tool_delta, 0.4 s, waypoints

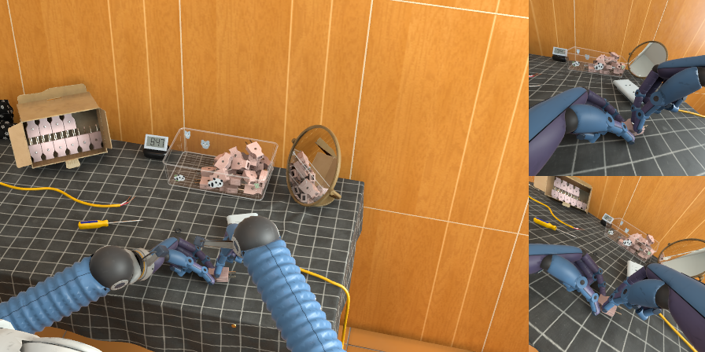R -54 1294 1255, -31 95 4, 7 -1 100, 0, tips 18 36 144, 15 53 143, 7 36 77, -10 35 58. L -80 1313 1262, 82 57 -1, -1 0 -100, 10, tips 16 -23 144, 15 -59 143, 6 -35 73, -9 -34 62. Camera 1936, 2 64 77, 100 -3 0

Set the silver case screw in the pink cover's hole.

R500500500500500500512t497486501i500509499m500498503r501495510 L500500500500500500490t499497500i501506498m501500499r500500500
